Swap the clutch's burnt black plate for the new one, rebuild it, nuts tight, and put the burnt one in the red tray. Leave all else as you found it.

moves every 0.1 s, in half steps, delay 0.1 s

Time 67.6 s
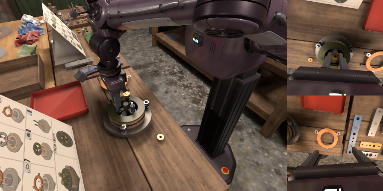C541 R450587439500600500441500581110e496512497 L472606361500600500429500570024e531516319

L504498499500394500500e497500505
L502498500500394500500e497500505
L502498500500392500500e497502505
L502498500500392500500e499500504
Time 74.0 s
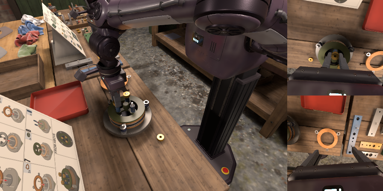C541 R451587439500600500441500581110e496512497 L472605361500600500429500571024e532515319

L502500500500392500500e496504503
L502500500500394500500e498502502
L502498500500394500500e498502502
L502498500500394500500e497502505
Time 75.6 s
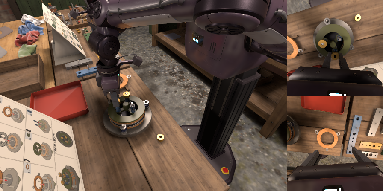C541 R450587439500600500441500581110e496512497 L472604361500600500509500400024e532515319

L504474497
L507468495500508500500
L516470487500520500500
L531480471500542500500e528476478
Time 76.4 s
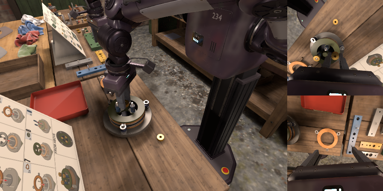C541 R451587439500600500441500581110e496512497 L486598346500600501434500425024e546505309

L565504438498602500500e560480464
L558520444498598500500e551490469
L549542451500594500500e532512467
L534568465500580498500e503538463
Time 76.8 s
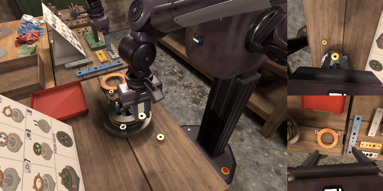C541 R451587439500600500441500581110e496512497 L498605335500600500401500488024e558504300

L518590480500562500500e477560468
L509600492500548500500e466570472
L504594499500538500500e462568483
L502572500498526502500e472550491
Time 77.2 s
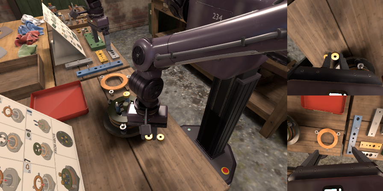C541 R450587439500600500441500581110e496512497 L499626333501600500403501523024e552518294

L504550501498518502500e482538493
L504532501e487532494
L502520500500502502514e495524493
L502510498e497516496
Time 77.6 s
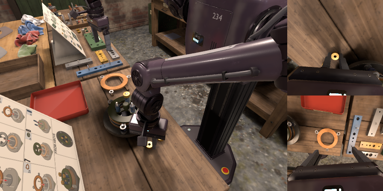C541 R451587439500600500441500581110e496512497 L499633333500600500404500529024e549525293

hold
L502500500
hold
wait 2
L504480499500508500500
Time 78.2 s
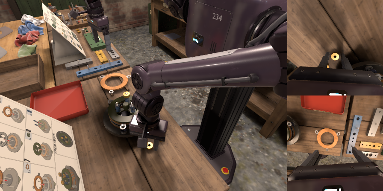C541 R451587439500600500441500581110e496512497 L499633333499600500404500529038e549525293

L504458499500518500500
L502434500500526500500
L502414500500534500500
L501404504500544500500e525446513
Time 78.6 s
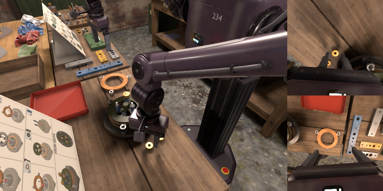C541 R450587439500600500441500581110e496512497 L499622333499600500410499544038e554518293

L498406511500552498500e518444521
L489420527500566498500e502452530
L480440543500580500500e486458542
L473464558500588500500e467466551
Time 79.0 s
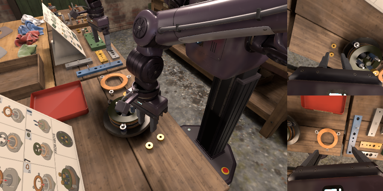C541 R451587439500600500441500581110e496512497 L497603337500600500439500579038e556507299

L469482569500594500500e456476558
L466494574500596500500e453482562
L466498574500596500500e454486568
L466498574500596500500e459486569
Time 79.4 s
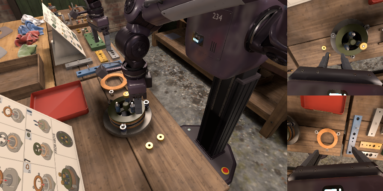C541 R450587439500600500441500581110e496512497 L488599355500600500516500599038e546502313

L467498572502592500500e463488571
L472500565502582500500
L478504553500570502500
L485514536500548502500
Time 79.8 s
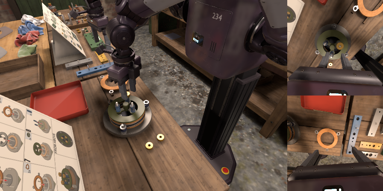C541 R450587439500600500441500581110e496512497 L481600370500600499572500569038e539499328

L493524518502526502500
L499530504
L502528500500502500462
L504516499
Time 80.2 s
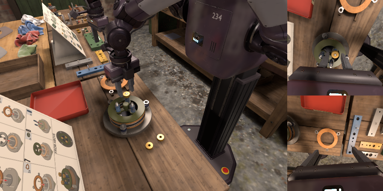C541 R451587438500600500441500581110e496512497 L480606372500600500580500560038e536502330

hold
hold
hold
hold
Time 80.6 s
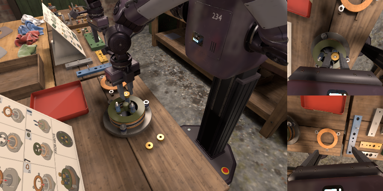C541 R450587439500600500441500581110e496512497 L480607372500600500580500560025e536502330

hold
hold
L504498497500454500500
L504498499500406500500
L502498500500394500500
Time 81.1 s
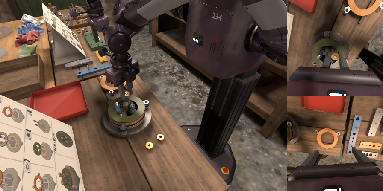C541 R450587439500600500441500581110e496512497 L480607372500600500546500589024e534505328

L502498500500392500500e487526484
L502498500500392502500
L502498500500392500500
L502498500500392500500
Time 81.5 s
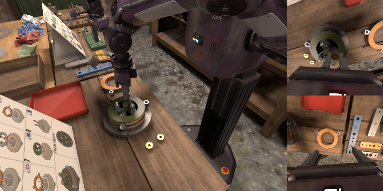C541 R451587439500600500441500581110e496512497 L480607372500600500475500597024e532511323

L502498500500392502500e489526488
L502498500500392500500e493518493
L502498500500392500500e496508501
L502498500500394500500e498506500
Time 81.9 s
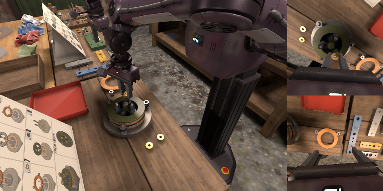C541 R451587439500600500441500581110e496512497 L480607372500600500407500537024e531515321

L502498500500394500500e498502502
L502498500500392500500e499496504
L502498500500392500500e498500502
L504498499500394500500e498502502
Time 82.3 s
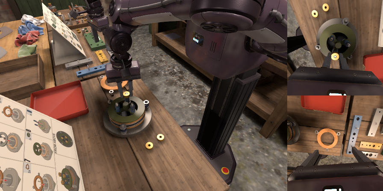C541 R451587439500600500441500581110e496512497 L480606372500600500410500456024e531515321

L504498499500394500500e498504500
L504498499500392500500e499498504
L504498499500392500500e496504503
L504498499500392500500e494512499
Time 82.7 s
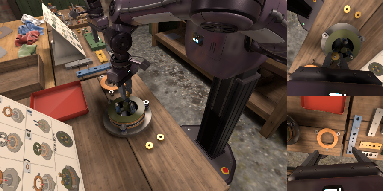C541 R450587439500600500441500581110e496512497 L480606372500600500472500404024e531515321

L504498499500402500515e496504503
L504498499500444500510
L504498499500494500500
L502498500500546500500
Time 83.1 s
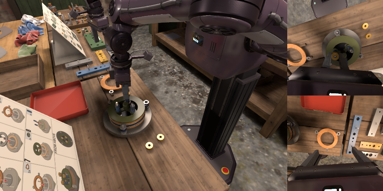C541 R450587439500600500441500581110e496512497 L480606372500600500504500400028e531516321

L502498500500588500500e505476517
L504498499500604500500
L504498499500608500500
L502500498500608500500e508474521
